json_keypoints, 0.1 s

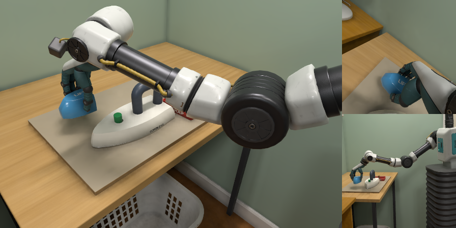R 709 -262 87, 3 9 -99, 94 -33 0, 50, tips 17 16 124, 21 80 125, 3 80 125, -13 80 122, -27 76 109. Base. Camera 313 171 431, 28 -78 -56, -93 -36 4
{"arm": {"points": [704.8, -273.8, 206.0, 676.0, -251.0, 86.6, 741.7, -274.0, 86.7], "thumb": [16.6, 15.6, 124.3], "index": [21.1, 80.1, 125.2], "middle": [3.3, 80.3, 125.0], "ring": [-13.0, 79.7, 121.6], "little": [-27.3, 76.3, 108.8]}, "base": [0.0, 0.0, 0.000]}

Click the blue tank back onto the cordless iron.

{"arm": {"points": [663.6, -278.7, 227.2, 641.3, -258.2, 107.9, 693.1, -276.3, 107.7], "thumb": [17.3, 50.2, 114.2], "index": [20.7, 59.7, 121.3], "middle": [3.9, 67.1, 122.0], "ring": [-12.5, 74.9, 121.0], "little": [-27.2, 76.9, 108.8]}, "base": [-0.1, 0.0, 0.000]}
